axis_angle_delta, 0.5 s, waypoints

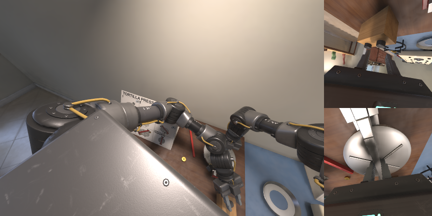R 495 -113 63, -33 -8 -94, 24 -97 0, 18. L 276 -222 118, -41 -68 -61, 86 -52 0, 44. Base. Camera 111 46 749, 49 38 -78, 62 -79 0

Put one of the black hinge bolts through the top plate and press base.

right position: 0.0 0.0 -0.1; rotation: -0.53 0.79 -0.31 0.1; gripper: 0.0
left position: 0.0 0.0 -0.7
base: 0.0 0.0 0.0
